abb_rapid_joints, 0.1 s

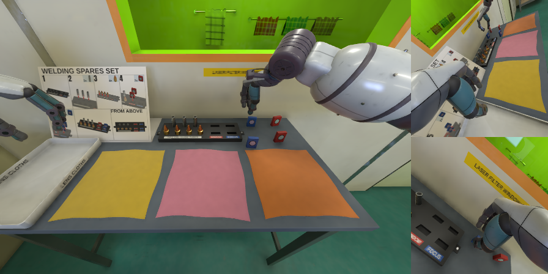R joints 119 52 -68 114 57 -80 49, 798 -180 124, 10 -3 -99, 98 16 9, 30, tips 21 33 153, 30 83 154, 5 83 154. L joints 116 94 -59 117 115 -73 -24, 567 447 182, 0 0 -100, -66 75 0, 50, tips 21 -23 153, 30 -93 155, 5 -93 154. Torso joints 244. Base. Head 0 40. Camera 274 0 400, 76 0 -64, 0 -100 0
T_ROB_R: MoveAbsJ [119.1,51.6,-68.1,113.6,56.7,-80.2,49.2], vmax, fine, tool0;
T_ROB_R: g_MoveTo 29.5;
T_ROB_R: Set_thumb [21.0,33.0,153.0];
T_ROB_R: Set_index [29.5,82.9,154.3];
T_ROB_R: Set_middle [5.5,83.0,154.2];
T_ROB_L: MoveAbsJ [116.4,93.8,-58.9,116.8,114.7,-73.1,-24.0], vmax, fine, tool0;
T_ROB_L: g_MoveTo 49.8;
T_ROB_L: Set_thumb [21.2,-22.7,153.3];
T_ROB_L: Set_index [29.9,-92.9,155.0];
T_ROB_L: Set_middle [5.4,-93.0,154.3];
Set_torso [243.5];
Set_base [0.0,0.0,0.0];
Set_head [0.1,40.1];

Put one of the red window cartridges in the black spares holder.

T_ROB_R: MoveAbsJ [118.2,56.4,-66.8,110.5,61.1,-75.2,41.7], vmax, fine, tool0;
T_ROB_R: g_MoveTo 29.6;
T_ROB_R: Set_thumb [21.1,33.0,153.0];
T_ROB_R: Set_index [29.5,83.0,154.2];
T_ROB_R: Set_middle [5.5,83.1,154.1];
T_ROB_L: MoveAbsJ [116.4,93.7,-58.8,116.7,114.7,-73.3,-23.9], vmax, fine, tool0;
T_ROB_L: g_MoveTo 50.0;
T_ROB_L: Set_thumb [21.4,-22.8,153.3];
Set_base [-0.1,0.0,0.0];
